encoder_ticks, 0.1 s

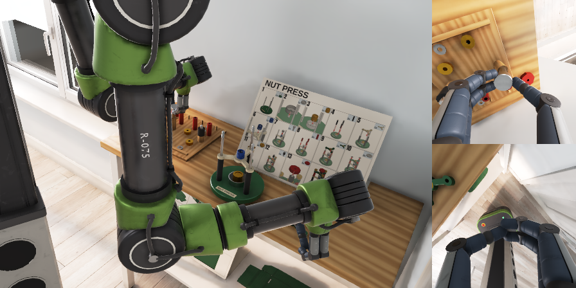R joints 18 -7 108 41 -99 96, 422 -254 120, 0 0 -100, -28 -96 0, 0, tips 0 -4 128, 12 4 130, -12 5 130. L joints 18 6 87 -57 -78 -104, 470 488 112, -4 31 -95, 1 95 31, 22, tips 0 20 145, 12 -19 146, -12 -19 146. Torso joints 771. Base. Camera -89 -629 770, 47 70 -55, 85 -52 7
2251,1968,3275,2513,923,3139,0,0,-4,128,12,4,130,-12,5,130,2254,2111,3042,1404,1163,866,22,0,20,145,12,-19,146,-12,-19,146,771,0,0,2048

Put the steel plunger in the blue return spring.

2251,1968,3275,2513,923,3139,0,0,-4,128,12,4,130,-12,5,130,2253,2111,3052,1405,1157,858,7,0,-2,135,12,-4,140,-12,-3,141,771,0,0,2048
